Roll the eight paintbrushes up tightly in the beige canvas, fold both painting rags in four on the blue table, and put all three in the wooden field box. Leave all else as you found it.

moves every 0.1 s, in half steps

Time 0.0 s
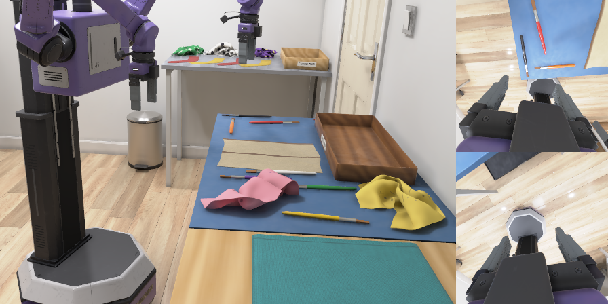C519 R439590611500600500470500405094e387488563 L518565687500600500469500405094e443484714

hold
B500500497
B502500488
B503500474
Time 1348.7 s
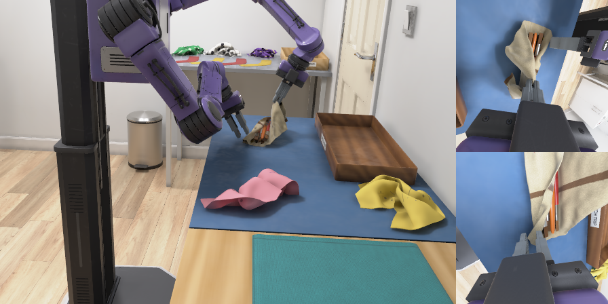C519 R516613621550587503587451490019e485578536 L541591640458591502410458510003e506494676

R503518495505498503500
R503514497505498503500
hold
hold
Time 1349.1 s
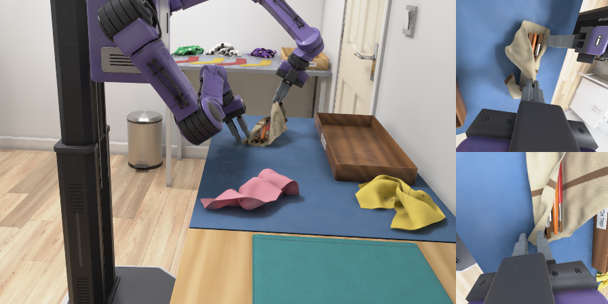C519 R516616620548588507588453490022e485578533 L541591640458591502410458510003e506494676

hold
hold
hold
hold
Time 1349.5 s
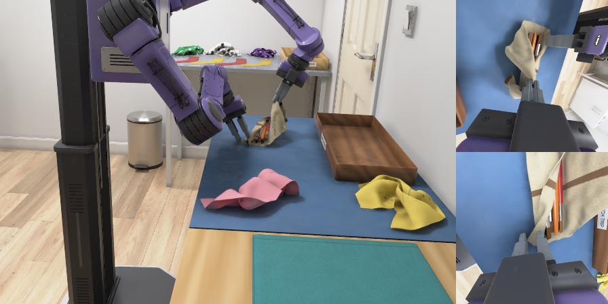C519 R516616620547588507588453490022e485578533 L541591640458591502410458510003e506494676

hold
R500500500500500500496
hold
hold
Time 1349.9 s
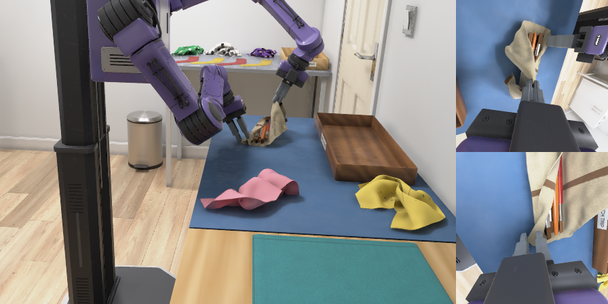C519 R516616620547588507588453490018e485578533 L541591640458591502410458510003e506494676

hold
R500500500500500500496
hold
R503500500500500500496
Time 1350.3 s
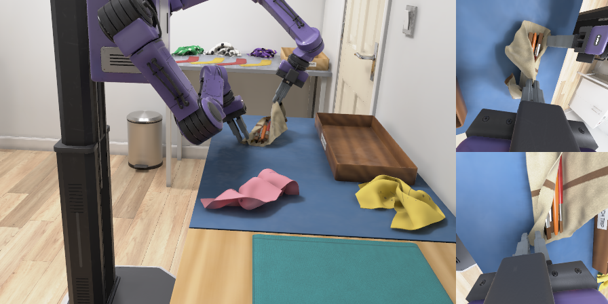C519 R517616620547588507588453490014e485578533 L541591640458591502410458510003e506494676

hold
R502500499500500500497
R500500500
hold
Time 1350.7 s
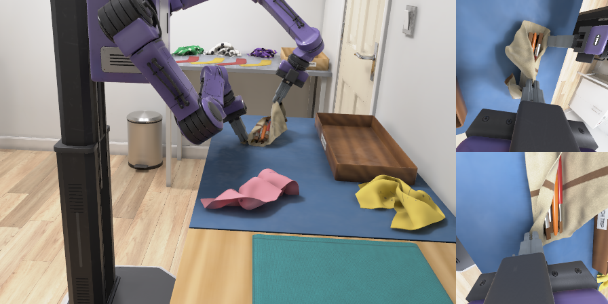C519 R517616620547588507588453490004e485577533 L541591640458591502410458510003e506494676

hold
R500500500500500500497
R502500499
hold
